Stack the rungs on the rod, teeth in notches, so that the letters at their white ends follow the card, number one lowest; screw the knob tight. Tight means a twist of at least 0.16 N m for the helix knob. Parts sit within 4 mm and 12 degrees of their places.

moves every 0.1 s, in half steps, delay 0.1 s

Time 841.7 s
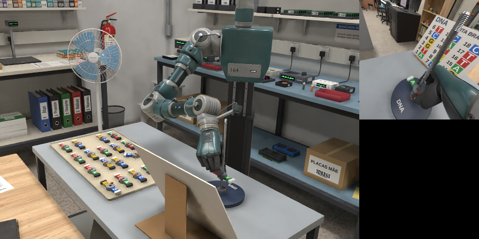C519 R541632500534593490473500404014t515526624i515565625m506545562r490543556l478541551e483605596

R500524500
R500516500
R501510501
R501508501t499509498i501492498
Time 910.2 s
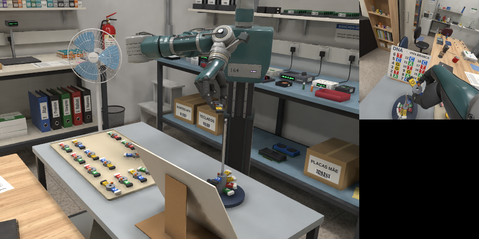C519 R535574503526591467421500439014t515527624i515565625m507545563r490543556l478542551e470543573

Rt501505499i501495499
Rm500499501r500500501l501500501
Rm500499502r500500502l501500502
Rt500505499i500495499m500499502l501499502
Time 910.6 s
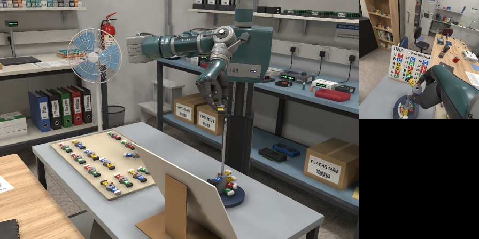C519 R535574503526591467421500439014t516527624i516566625m507545564r490543557l478542552e470543573

Rm500500502
hold
hold
R510502499
R516506496
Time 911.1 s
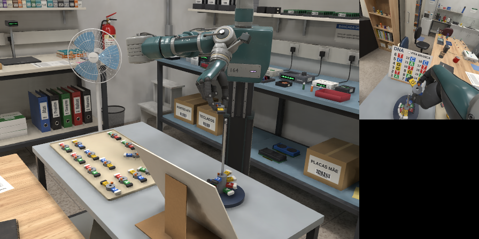C519 R535574503526591467421500439014t515527624i515566625m507544565r490543558l479541553e470544572

R523512492
R526514492
R521516493
R516516496
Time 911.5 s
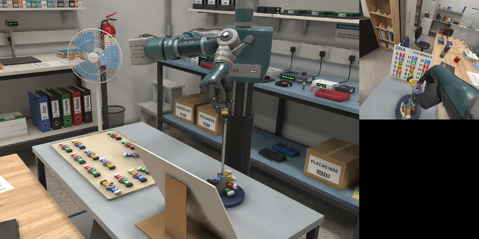C519 R539576501526591467421500439014t515527624i515566625m507544565r490543558l479541553e473545569

R508514500
R504510501
R503506503
R501506501
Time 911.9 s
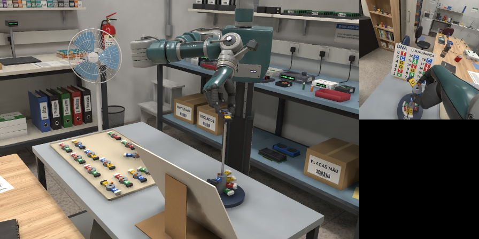C519 R540579501526590467421500439014t515527624i515566625m507544565r490543558l479541553e474546569

R503506503
R503506503
hold
hold
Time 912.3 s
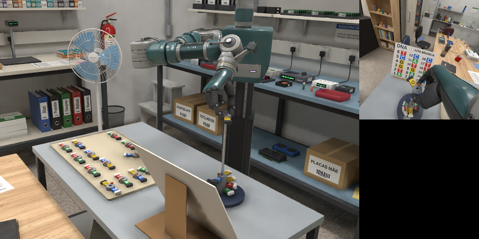C519 R540580501526591467421500439014t515527624i515566625m507544565r490543558l479541553e474547569

hold
R503522500
R503542500e497514503
R501538501t499505499i501494498r500499501e501514501
hold
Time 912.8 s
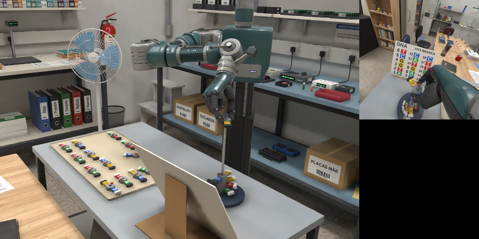C519 R540586501526591467421500439014t515527624i515566625m507544565r490542558l479541553e473549569

R503500503i501495499
hold
Rt501505499
R501506501
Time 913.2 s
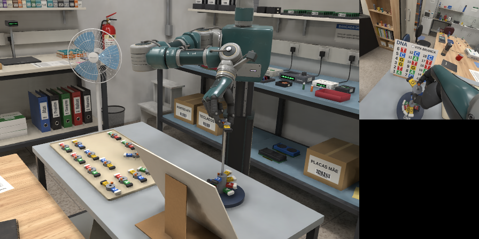C519 R540587501526591467421500439014t514526624i515566625m507544566r490542559l479541553e473550569

R501520501
R501548501501502501500
R503576500
R504598501499504501500e506550503
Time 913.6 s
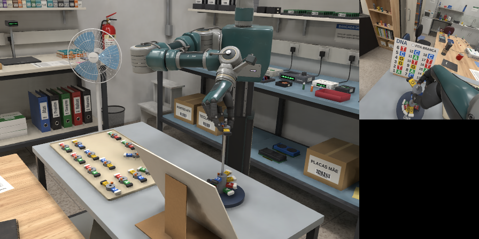C519 R540593501526591467421500439014t515526624i515566625m507544566r490542559l479541553e474554570

R503608500497506500500e508552503
R501608501e510550504
R501602501500504500500e511552506
R501582501e510540504
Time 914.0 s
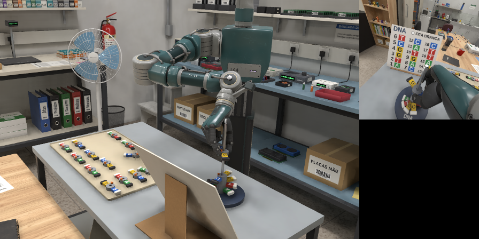C519 R540614501525591466419500441014t515526624i515566625m507544566r490542559l479541553e476564570

R503558503
R501530501t501507499
R501518501t501506499
R503512500
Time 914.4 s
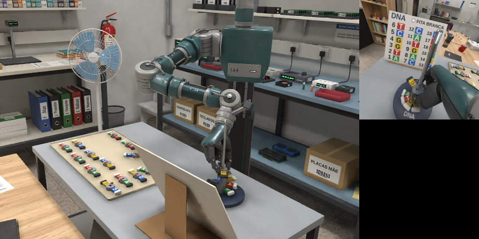C519 R540624501525591466418500442014t515526624i515566625m507544566r490542559l479541553e477569571

R503510500
R501506501t500503499i500498499
Rt500501500i500500501
Rt500499500i500501500
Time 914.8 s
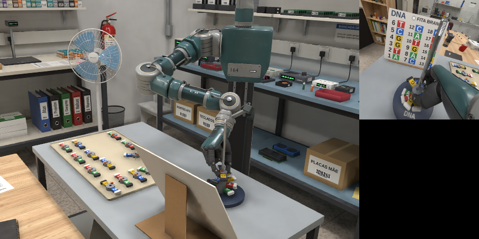C519 R540626501525591466418500442015t515526624i515566625m507545566r490542559l479541553e477570571

Rt500498500i500502500
Rt500498500
Rt500497500i500503500
Rt500496500i500506500m500500502r500500502l500499502
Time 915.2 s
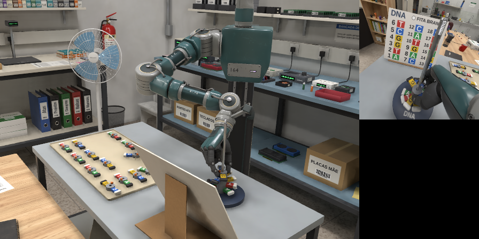C519 R540626501525591466418500442018t515523624i515568625m507545566r490542559l479541553e477570571

Ri500505500m500499505r500500503l500499504
Rm500500506r500500504
Rm499500505l500499504
Rm499500504r500500502
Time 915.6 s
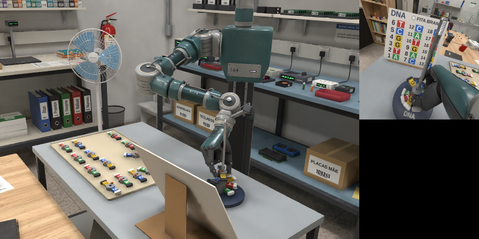C519 R540626501525591466418500442024t515520624i515574625m507544571r490541563l479539557e477570571

Rm500500502r500500502l500500502
Rm500500501
Rr500499501
Rr500499501
R503496503
R500486506
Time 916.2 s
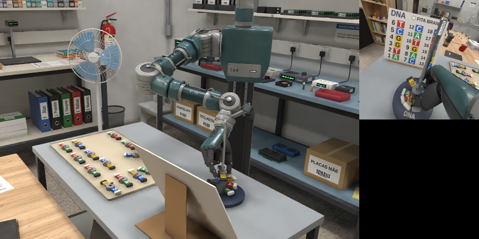C519 R540626501525591466418500442024t515520624i515574626m506544574r490540566l478539559e477570571

R494472514
R474460537
R454454559e443470542
R421464571e420466570
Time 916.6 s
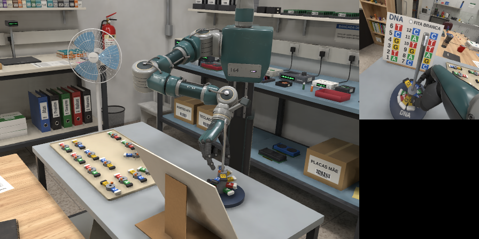C519 R535619507525591465418500442024t515520624i515574626m506544574r490540566l478539559e470566576

R399478571500496500500e410468597
R379498565501492501500e407474622
R372504555501488501500e411466638
R369510550500482500500e425462649
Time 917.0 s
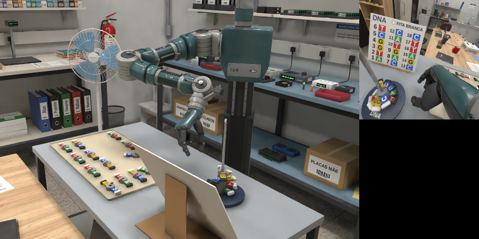C519 R512617520526591467421500439024t515520624i515574626m506544574r490540566l478539559e452560598

R368508548500478500500
R367508550500474500500
R367508550501472501500
R369510550500472500500
